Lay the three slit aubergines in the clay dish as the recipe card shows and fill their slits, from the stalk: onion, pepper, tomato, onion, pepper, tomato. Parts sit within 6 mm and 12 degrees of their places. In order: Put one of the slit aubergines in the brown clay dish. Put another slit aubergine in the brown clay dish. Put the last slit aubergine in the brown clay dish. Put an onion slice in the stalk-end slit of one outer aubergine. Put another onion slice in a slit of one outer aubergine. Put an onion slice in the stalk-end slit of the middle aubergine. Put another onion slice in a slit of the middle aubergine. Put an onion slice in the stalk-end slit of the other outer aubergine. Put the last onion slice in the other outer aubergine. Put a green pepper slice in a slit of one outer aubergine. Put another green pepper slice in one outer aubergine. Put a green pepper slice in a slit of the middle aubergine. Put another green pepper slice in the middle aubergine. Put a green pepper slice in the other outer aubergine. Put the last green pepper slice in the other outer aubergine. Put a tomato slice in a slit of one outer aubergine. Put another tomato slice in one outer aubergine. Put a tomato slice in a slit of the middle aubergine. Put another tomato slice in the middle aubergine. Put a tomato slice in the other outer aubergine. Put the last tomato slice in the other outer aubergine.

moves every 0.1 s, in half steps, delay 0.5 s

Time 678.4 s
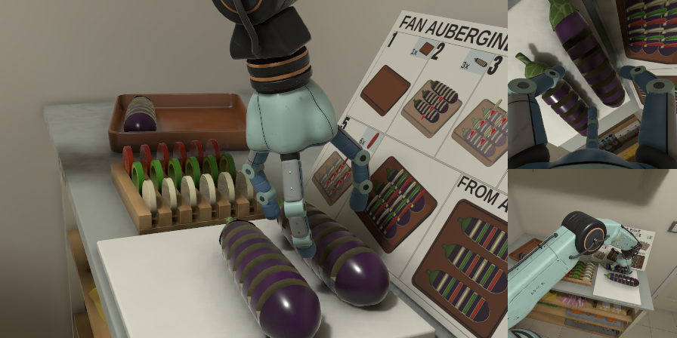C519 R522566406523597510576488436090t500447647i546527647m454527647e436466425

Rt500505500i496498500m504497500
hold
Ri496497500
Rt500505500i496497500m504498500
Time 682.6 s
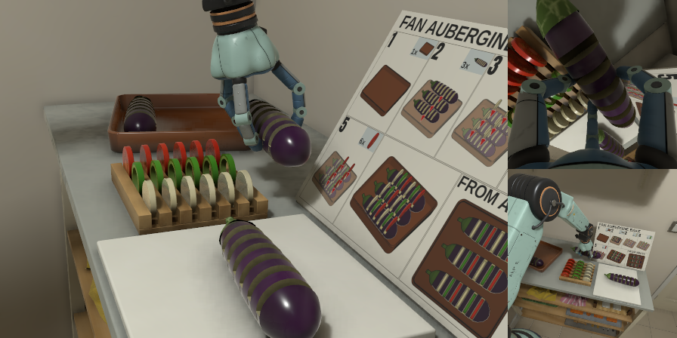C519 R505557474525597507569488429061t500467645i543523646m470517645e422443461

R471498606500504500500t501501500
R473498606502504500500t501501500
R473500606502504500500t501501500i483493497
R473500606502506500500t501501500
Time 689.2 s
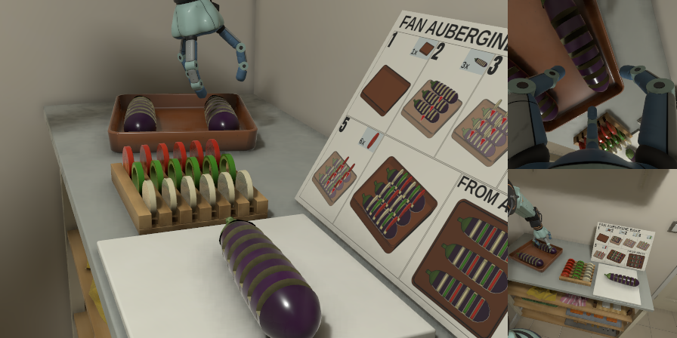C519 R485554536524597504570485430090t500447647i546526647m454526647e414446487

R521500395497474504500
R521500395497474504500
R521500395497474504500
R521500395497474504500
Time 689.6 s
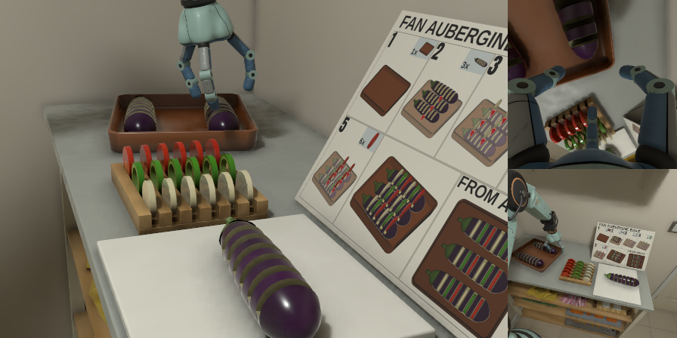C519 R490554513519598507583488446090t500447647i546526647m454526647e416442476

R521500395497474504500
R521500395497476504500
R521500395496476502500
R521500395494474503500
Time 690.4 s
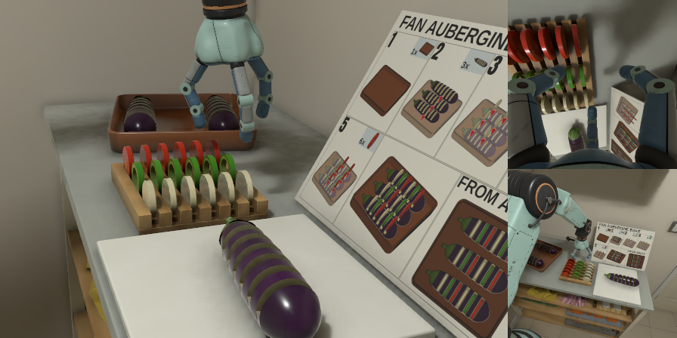C519 R499554467509599509598493482090t500447647i546526647m454526647e423443455

R521500395494476503500
R521500397494476503500
R519500395494474503500
R519500397494474503500
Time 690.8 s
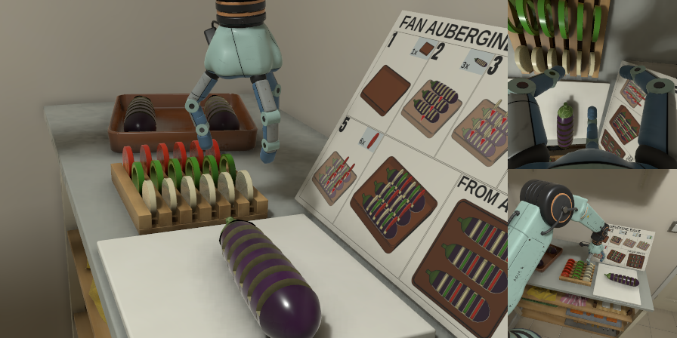C519 R503554444505600507600494502090t500447647i546526647m454526647e427448445

R521502397494476501500
R521504397496476500500
R517508409496478500500
R513512426496482500500
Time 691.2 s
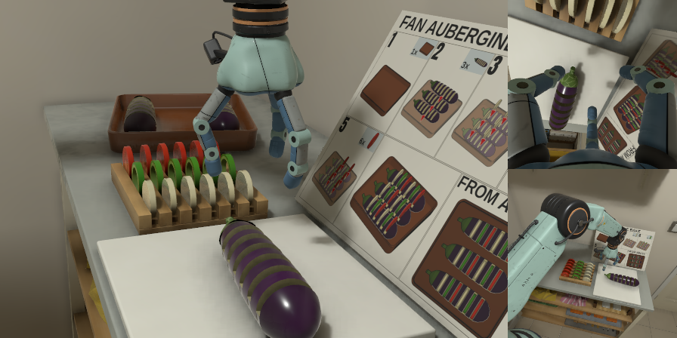C519 R508554421502600505598497522090t500447647i546526647m454526647e431455434

R507512457496490500500
R504508485
hold
hold
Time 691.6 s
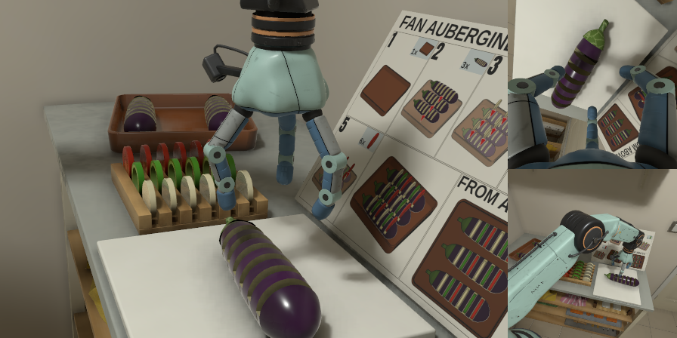C519 R512554398500600502592499540090t500447647i546526647m454526647e435466423

hold
R496516497500514498500
R493530493500524498500
R495538493500518500500
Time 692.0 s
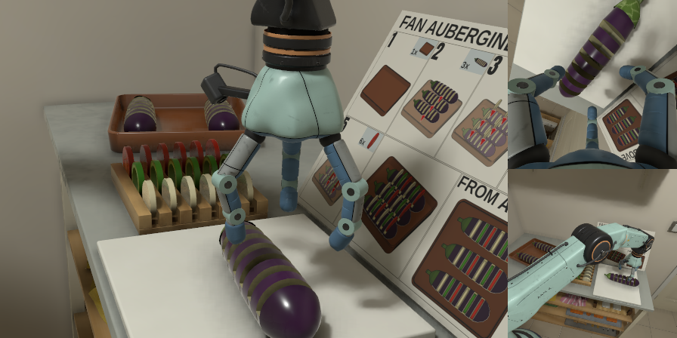C519 R514556390499600500589500546090t500447647i546526647m454526647e437471420

R498544496
R500546500
R500542502
R500530500
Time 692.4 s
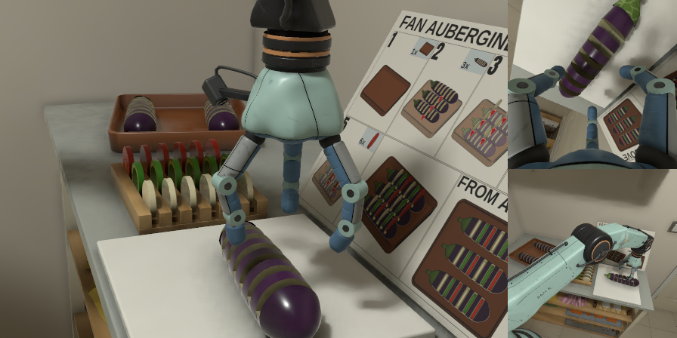C519 R513559390500600500592500539090t500447647i546526647m454526647e436471420

R500516500
R500506500
hold
hold
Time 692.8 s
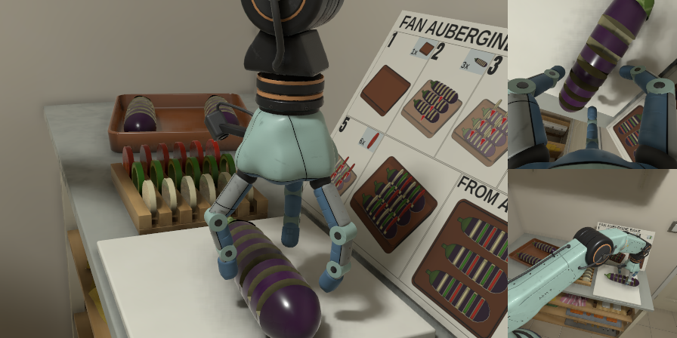C519 R513568389500600500594500534090t500447647i546526647m454526647e438476419

hold
Rt500505500i496498500m505498500
hold
Rt500505500i496498500
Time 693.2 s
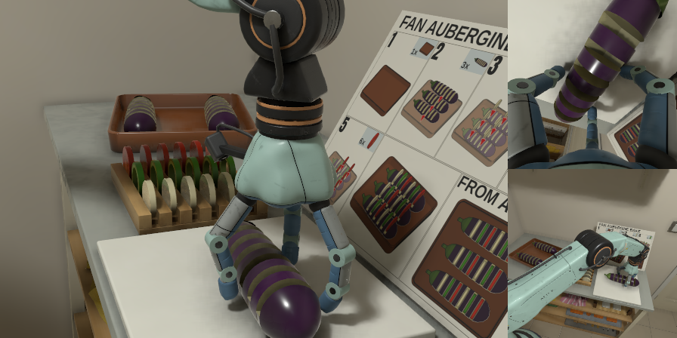C519 R513571389500600500594500534090t500447647i546526647m454526647e438477419

Rt500505500i496498500m504497500
Rt500505500i496498500m504497500
Rt500499500i496498500m504497500
Ri499500500m500499500
Rt500505499i495497499m505497499
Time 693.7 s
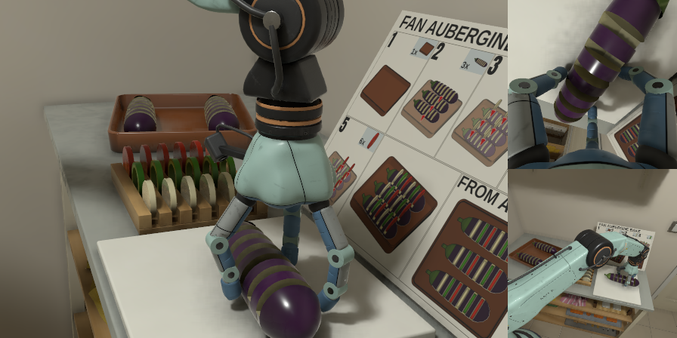C519 R513571389500600500594500534080t500452647i542524647m459524647e438477419

Rt500511499i490494498m510494498
Rt500514498i486491497m515491497
Rm512492497
Rt500515498i489491498m511490498
Rt500516497i492491498m507491498
Rt500515497i494491498m506491498
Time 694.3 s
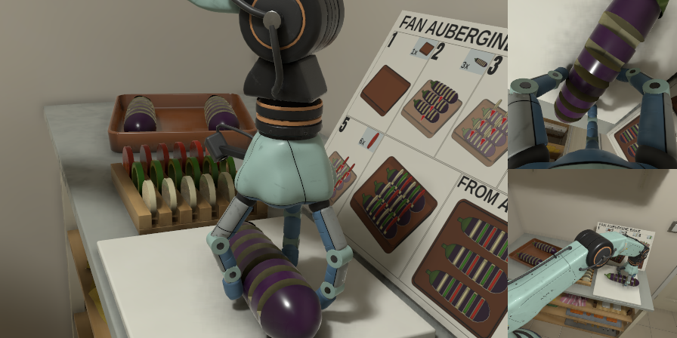C519 R513571389500600500594500534073t500453646i537523646m463522646e438477419

hold
R500480500t500514498i495490498m505490498
R500446500
R498428512
R490432533500502500500i496490498m504490498
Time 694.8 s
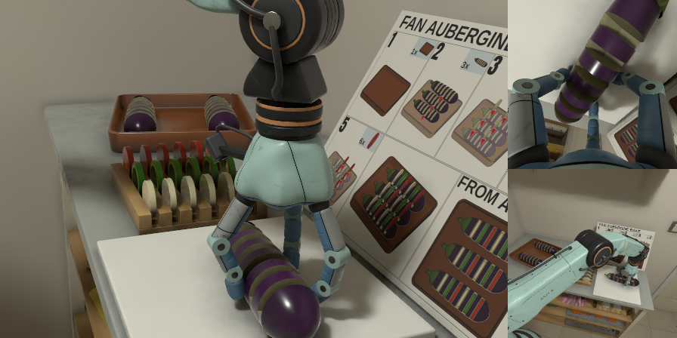C519 R513571389500600500594500534064t500455646i531521646m469521646e438477419

R484452563
R479476589500502500500
R475492606500504502500
R472496610500504502500i497490498m503489498
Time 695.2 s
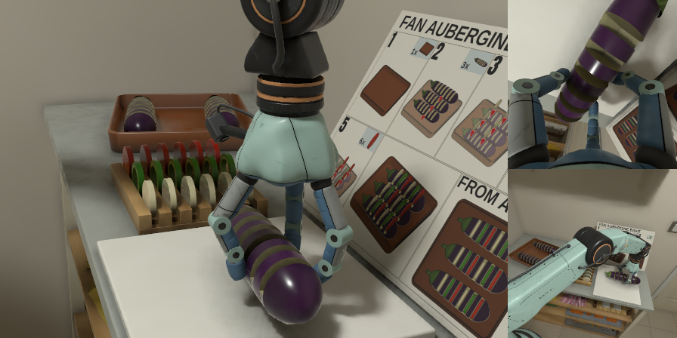C519 R513562390500600500594500534064t500455647i531521646m469520646e437471420

R472498610
R473498608502502500500
R473498606502504502500
R473498608500504502500
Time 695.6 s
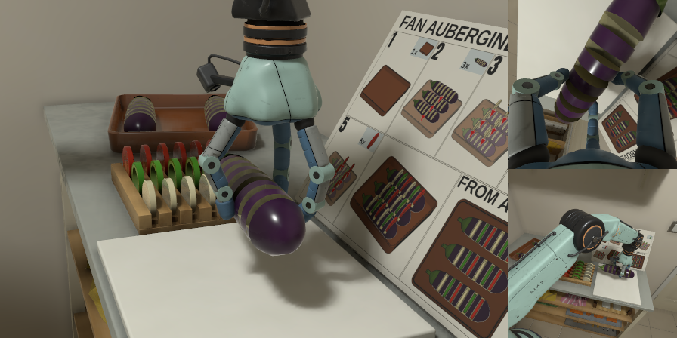C519 R508556408501600500595500532064t500454647i532520646m469520646e432458430

R473498608500504500500t500515497i498490499m502490499
R471498608502504502500
R473498608502504502500
R473498606
